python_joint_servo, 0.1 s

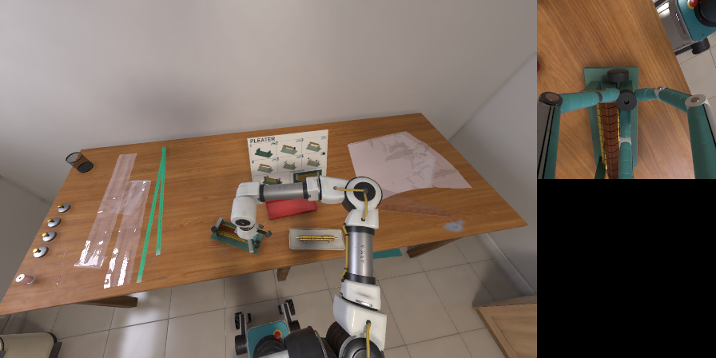R joints 117 27 -106 107 -75 79 138, 453 -1 895, 0 0 -100, -48 88 0, 20, tips 0 -16 198, 13 9 199, -15 7 198. Torso joints 249. Camera 164 -20 1762, 57 -12 -82, -20 -98 0
arm.servo_j([2.043, 0.463, -1.843, 1.861, -1.312, 1.384, 2.406])
arm.gripper.move(0.020)
arm.move_thumb(0.000, -0.016, 0.198)
arm.move_index(0.013, 0.009, 0.199)
arm.move_middle(-0.015, 0.007, 0.198)
torso.move(0.249)

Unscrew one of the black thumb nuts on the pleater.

arm.servo_j([2.010, 0.469, -1.801, 1.860, -1.335, 1.417, 1.838])
arm.gripper.move(0.004)
arm.move_thumb(0.000, 0.000, 0.193)
arm.move_index(-0.007, -0.007, 0.189)
arm.move_middle(0.006, -0.002, 0.190)
